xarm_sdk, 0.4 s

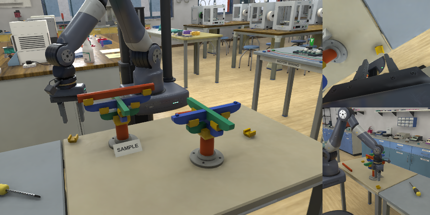R 290 -364 88, -1 1 -100, -29 -96 -1, 48. Base. Camera 1136 -363 435, -86 34 -38, 38 92 -4
arm.set_servo_cartesian([289.7, -364.4, 87.8, -179.4, 0.7, -17.1])
arm.set_gripper_position(374)
base.move(0.0, 0.0, 0.0)

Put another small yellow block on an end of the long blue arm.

arm.set_servo_cartesian([287.2, -376.8, 51.0, -179.7, 0.5, -17.1])
base.move(0.0, -0.1, 0.0)
